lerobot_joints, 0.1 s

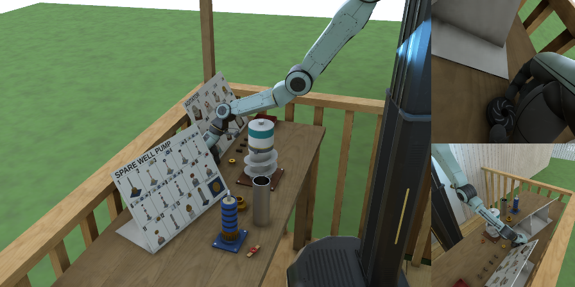R joints 15 25 41 38 -47 -70, 660 -49 4, 0 0 -100, 84 55 0, 28, tips 22 23 130, 23 88 130, 8 53 89, -13 48 79. Torso joints 840. Base. Camera 474 1443 994, 8 -86 -50, -100 -7 -4
{"j1.pos": 15.3, "j2.pos": 25.3, "j3.pos": 41.2, "j4.pos": 38.2, "j5.pos": -46.8, "j6.pos": -70.4, "grip.pos": 25, "thumb_x.pos": 21.6, "thumb_y.pos": 22.8, "thumb_z.pos": 130.5, "index_x.pos": 22.5, "index_y.pos": 87.7, "index_z.pos": 130.1, "middle_x.pos": 8.2, "middle_y.pos": 52.8, "middle_z.pos": 88.9, "ring_x.pos": -13.4, "ring_y.pos": 48.4, "ring_z.pos": 79.0, "t1.pos": 840.3, "forward.pos": 0.0, "left.pos": 0.0, "turn_left.pos": 0.0}

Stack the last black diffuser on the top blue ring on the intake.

{"j1.pos": 15.3, "j2.pos": 25.3, "j3.pos": 41.2, "j4.pos": 38.2, "j5.pos": -46.8, "j6.pos": -70.4, "grip.pos": 11, "thumb_x.pos": 21.9, "thumb_y.pos": 29.3, "thumb_z.pos": 129.9, "index_x.pos": 22.5, "index_y.pos": 81.7, "index_z.pos": 129.1, "middle_x.pos": 8.2, "middle_y.pos": 52.8, "middle_z.pos": 84.9, "ring_x.pos": -13.4, "ring_y.pos": 48.3, "ring_z.pos": 75.7, "t1.pos": 840.2, "forward.pos": 0.0, "left.pos": 0.0, "turn_left.pos": 0.0}
